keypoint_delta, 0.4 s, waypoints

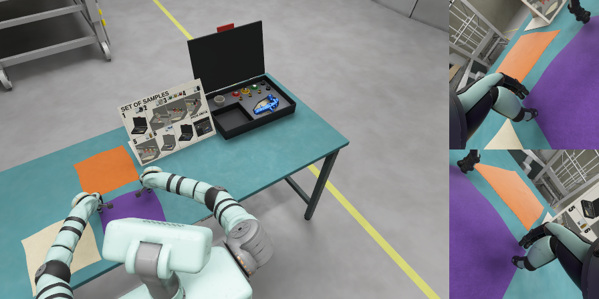R -348 1157 795, 0 100 -1, -59 0 81, 25, tips 13 22 104, 17 58 105, 4 62 105. L -531 1157 698, 0 100 0, 34 0 -94, 32, tips 13 -18 105, 18 -62 105, 4 -62 105. Base. Camera 1180, 0 75 66, 100 0 0

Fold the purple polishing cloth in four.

R500503500503499496496499506t500495501i500503501m500499500 L499503501498500505501499497t500500500i500501500m500500500 B500500500
